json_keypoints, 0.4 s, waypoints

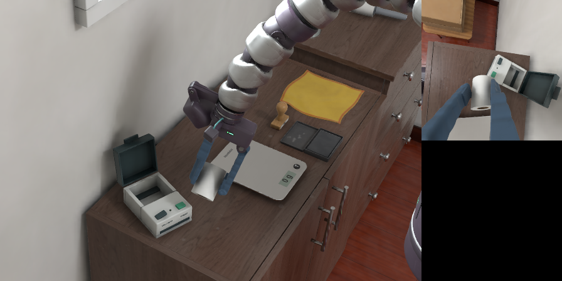R 609 194 135, 21 24 -95, 93 24 27, 54. Camera 39 1226 1257, 35 -67 -65, -86 -51 6
{"arm": {"points": [583.3, 165.0, 249.0, 574.0, 185.4, 125.4, 643.3, 203.1, 145.4]}}

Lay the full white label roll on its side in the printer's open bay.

{"arm": {"points": [644.8, 135.4, 237.0, 634.3, 200.2, 130.9, 701.5, 193.3, 142.1]}}
